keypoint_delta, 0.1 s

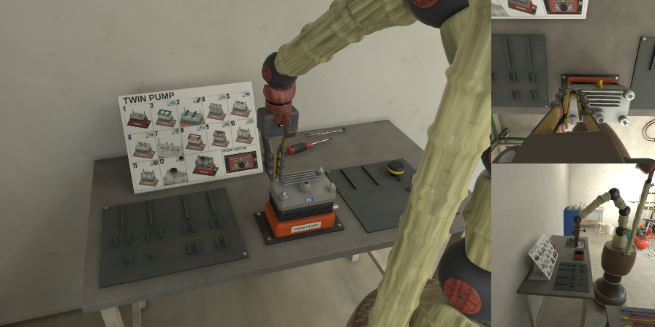R 78 610 818, 0 100 0, 95 0 32, 12. Base. Camera 1582, 0 59 81, 100 0 0

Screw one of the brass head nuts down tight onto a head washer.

R503500500506500515497500485 B500500500
